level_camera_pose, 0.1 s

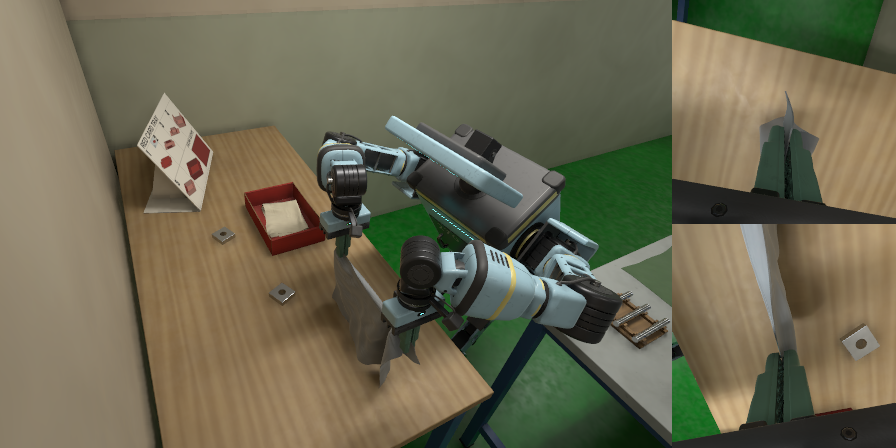R 58 680 729, 1 100 -1, -89 0 -45, 3. L 186 681 465, 5 99 -12, -89 -1 -45, 3. Base. Camera 1688, 4 63 77, 100 -6 0
R515670432501600499411500455003 L546670366505599488411499455003 B500500500

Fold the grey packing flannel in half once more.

R513669432500600501411500455000 L546669365507599488411501455000
